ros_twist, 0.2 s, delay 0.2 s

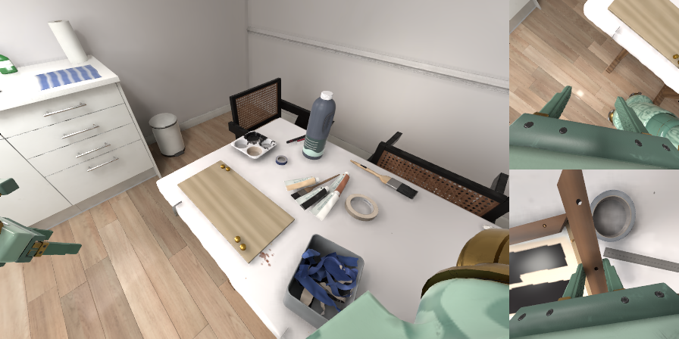R -173 -652 836, 1 0 -100, 25 -97 1, 32. L 538 234 939, 28 -31 -91, -76 -65 -1, 80. Base. Head -29 44. Camera 144 -39 1364, 63 -35 -69, -48 -88 0

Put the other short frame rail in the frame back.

right_twist: {linear: {x: -0.064, y: 0.029, z: -0.029}, angular: {x: 0.00, y: 0.00, z: 0.00}}
right_gripper: {position: 0.000}
left_twist: {linear: {x: 0.000, y: 0.000, z: 0.000}, angular: {x: 0.00, y: 0.00, z: 0.00}}
left_gripper: {position: 0.080}
cmd_vel: {linear: {x: 0.000, y: 0.000}, angular: {z: 0.00}}
head: {pan: 0.00, tilt: 0.00}
